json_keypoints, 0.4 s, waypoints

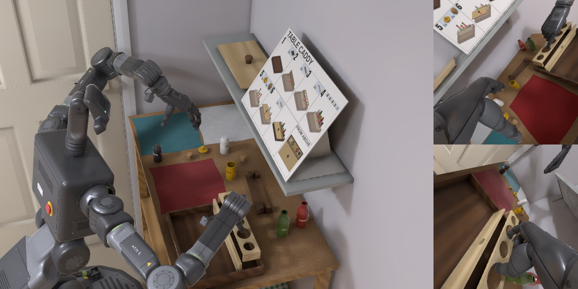R 462 -361 97, 31 -8 -95, 26 97 0, 39, tips 16 13 124, 16 87 126, 6 45 63, -10 42 56, -22 41 51. L 453 13 244, 0 0 -100, -80 60 0, 96, tips 15 12 123, 21 -106 124, 4 -106 125, -13 -107 122, -28 -104 102. Base. Camera -270 -1378 1468, 41 65 -64, 86 -52 2
{"right": {"points": [423.9, -350.8, 210.5, 454.0, -389.0, 96.9, 469.2, -332.4, 97.1], "thumb": [15.7, 12.5, 124.5], "index": [15.5, 87.1, 125.8], "middle": [6.0, 45.1, 63.0], "ring": [-10.0, 42.0, 56.3], "little": [-21.8, 41.4, 51.2]}, "left": {"points": [453.6, 12.8, 363.6, 406.9, 47.8, 243.8, 500.1, -21.2, 243.4], "thumb": [15.0, 12.0, 123.1], "index": [21.1, -105.6, 124.2], "middle": [4.0, -106.2, 125.3], "ring": [-12.6, -106.9, 121.5], "little": [-28.2, -104.4, 102.2]}, "base": [0.0, 0.0, 0.000]}

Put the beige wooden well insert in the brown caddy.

{"right": {"points": [422.5, -352.7, 203.5, 454.4, -383.8, 90.0, 465.8, -341.8, 90.0], "thumb": [16.5, 34.9, 121.3], "index": [17.0, 64.1, 123.7], "middle": [6.0, 44.4, 62.6], "ring": [-10.5, 41.5, 56.8], "little": [-21.3, 41.0, 51.5]}, "left": {"points": [453.8, 13.0, 363.6, 407.0, 47.9, 243.8, 500.2, -21.1, 243.4]}, "base": [0.1, 0.0, 0.001]}
